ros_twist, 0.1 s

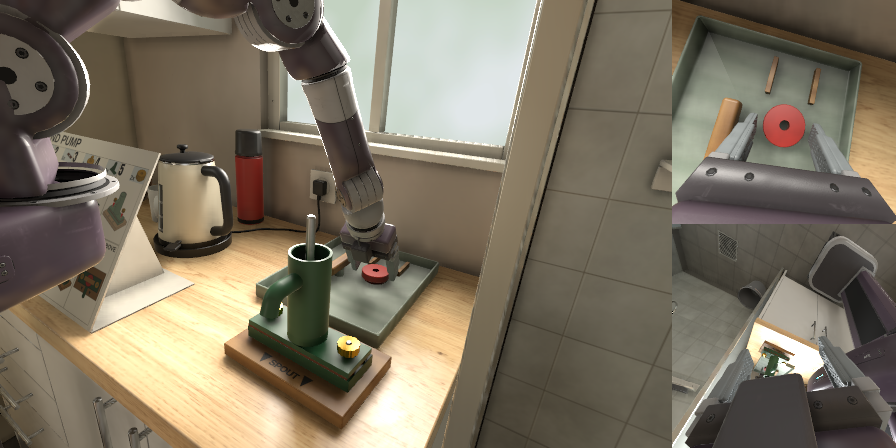R 342 -111 324, 3 43 -90, -80 -53 -28, 94. L 233 656 39, -3 50 -86, 100 6 0, 72. Base. Camera 493 44 375, -47 81 -35, 85 52 6

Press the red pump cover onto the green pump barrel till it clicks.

right_twist: {linear: {x: -0.001, y: -0.003, z: 0.000}, angular: {x: 0.00, y: 0.00, z: 0.00}}
right_gripper: {position: 0.094}
left_twist: {linear: {x: -0.005, y: 0.024, z: -0.032}, angular: {x: 0.00, y: 0.00, z: 0.00}}
left_gripper: {position: 0.072}
cmd_vel: {linear: {x: 0.000, y: 0.000}, angular: {z: 0.00}}
